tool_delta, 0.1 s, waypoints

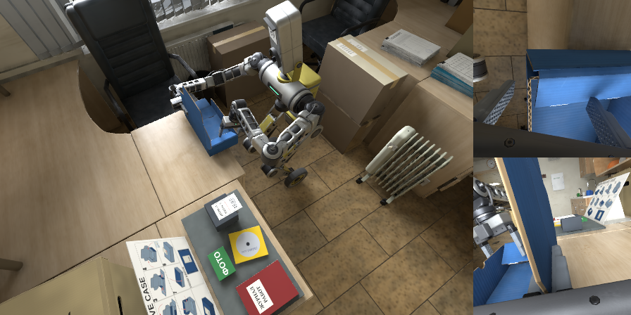R -298 928 872, 49 -6 -87, -87 -6 -48, 3. L -76 1004 777, -29 96 -4, -90 -29 -33, 96. Base. Camera 1806, -3 85 53, 100 4 0

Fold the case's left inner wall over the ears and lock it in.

R487499500500498503497 L535482504509505568499 B500500500
